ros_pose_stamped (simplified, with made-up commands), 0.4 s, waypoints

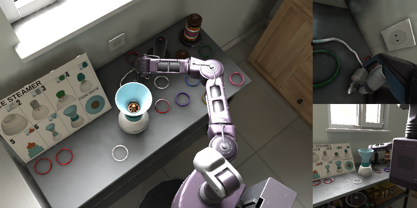R 544 -400 34, -21 -27 -94, 96 -25 -14, 52, tips 13 7 104, 20 71 106, 5 72 105, -8 34 56, -17 33 50. Base. Camera 167 222 1306, 16 -37 -91, -84 -53 7
pose: {position: {x: 0.5445, y: -0.4001, z: 0.0341}, orientation: {x: 0.773, y: 0.610, z: -0.166, w: 0.042}}
gripper: {position: 0.0524}
thumb: {thumb_x: 0.0128, thumb_y: 0.0070, thumb_z: 0.1044}
index: {index_x: 0.0196, index_y: 0.0715, index_z: 0.1056}
middle: {middle_x: 0.0052, middle_y: 0.0725, middle_z: 0.1050}
ring: {ring_x: -0.0083, ring_y: 0.0338, ring_z: 0.0558}
little: {little_x: -0.0173, little_y: 0.0327, little_z: 0.0500}
base: {forward: 0.0000, left: 0.0000, turn_left: 0.000}

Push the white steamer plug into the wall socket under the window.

pose: {position: {x: 0.5438, y: -0.4006, z: 0.0304}, orientation: {x: 0.774, y: 0.610, z: -0.165, w: 0.042}}
gripper: {position: 0.0523}
thumb: {thumb_x: 0.0129, thumb_y: 0.0067, thumb_z: 0.1044}
index: {index_x: 0.0195, index_y: 0.0717, index_z: 0.1056}
middle: {middle_x: 0.0052, middle_y: 0.0725, middle_z: 0.1049}
ring: {ring_x: -0.0083, ring_y: 0.0339, ring_z: 0.0560}
little: {little_x: -0.0170, little_y: 0.0326, little_z: 0.0499}
base: {forward: -0.0001, left: -0.0001, turn_left: 0.000}
